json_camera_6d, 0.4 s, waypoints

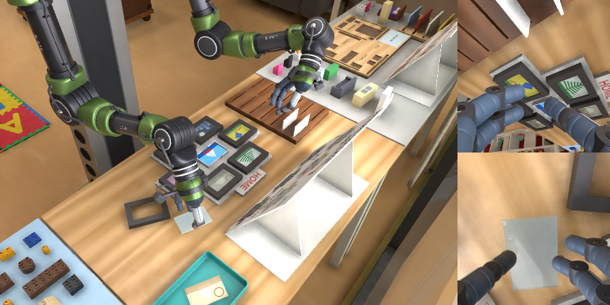R -97 162 969, -4 70 71, -49 -64 60, 41, tips 0 -26 146, 12 39 147, -12 26 149. L 149 -139 1145, -52 66 54, 17 70 -69, 19, tips 0 19 146, 12 -17 147, -12 -17 146. Base. Camera 839, 4 -70 -71
{"right": {"position": [-0.097, 0.162, 0.969], "rotation": [-0.871, 0.324, -0.369, -0.489, -0.636, 0.597], "gripper": 0.041, "thumb": [0.000, -0.026, 0.146], "index": [0.012, 0.039, 0.147], "middle": [-0.012, 0.026, 0.149]}, "left": {"position": [0.149, -0.139, 1.145], "rotation": [0.834, 0.269, 0.482, 0.173, 0.702, -0.691], "gripper": 0.019, "thumb": [0.000, 0.019, 0.146], "index": [0.012, -0.017, 0.147], "middle": [-0.012, -0.017, 0.146]}, "base": [0.000, 0.000, 0.000]}

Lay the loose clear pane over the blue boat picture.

{"right": {"position": [-0.083, 0.086, 0.993], "rotation": [-0.812, 0.396, -0.428, -0.582, -0.604, 0.545], "gripper": 0.027, "thumb": [0.000, -0.011, 0.141], "index": [0.012, 0.040, 0.147], "middle": [-0.012, 0.002, 0.141]}, "left": {"position": [0.150, -0.140, 1.145], "rotation": [0.832, 0.266, 0.487, 0.175, 0.707, -0.685], "gripper": 0.020, "thumb": [0.000, 0.019, 0.146], "index": [0.012, -0.017, 0.146], "middle": [-0.012, -0.016, 0.146]}, "base": [0.000, 0.000, 0.000]}
